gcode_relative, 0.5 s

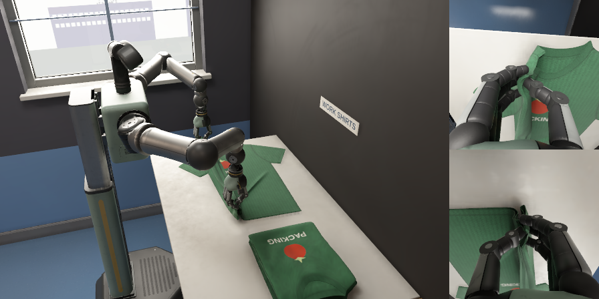R 432 -316 886, 0 -1 -100, -100 0 0, 2, tips 0 -6 142, 23 2 142, 0 14 147, -23 6 144. L 429 283 888, -1 1 -100, 100 -1 -1, 2, tips 0 7 142, 23 -2 143, 0 -13 147, -23 -4 144. Base. Camera 61 -1543 1874, 23 84 -49, 96 -27 -2

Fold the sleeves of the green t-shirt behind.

T1 G91 G1 X9.5 Y0.0 Z7.9 A0.0 B0.0 C0.0 S0.0
T2 G91 G1 X8.8 Y-0.4 Z8.0 A0.0 B0.0 C0.0 S0.0
